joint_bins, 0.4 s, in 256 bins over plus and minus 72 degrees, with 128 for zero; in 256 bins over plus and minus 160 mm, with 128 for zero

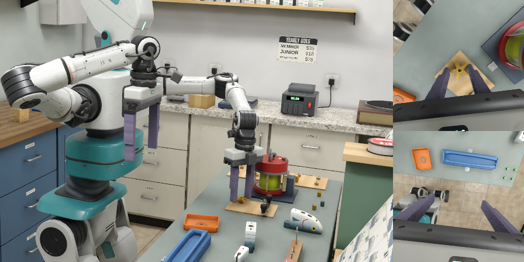R joints -23 109 54 118 120 -106 45, 320 -340 271, 0 0 -100, 0 -100 0, 128. L joints 94 23 -104 89 -86 78 29, 487 91 28, 0 0 -100, 58 82 0, 50. Torso joints 370. Base. Camera 877 -1585 654, -31 92 -23, 94 33 5

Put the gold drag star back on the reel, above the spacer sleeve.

128 128 128 128 128 128 128 255 135 129 130 129 134 132 129 88 129 128 128 128
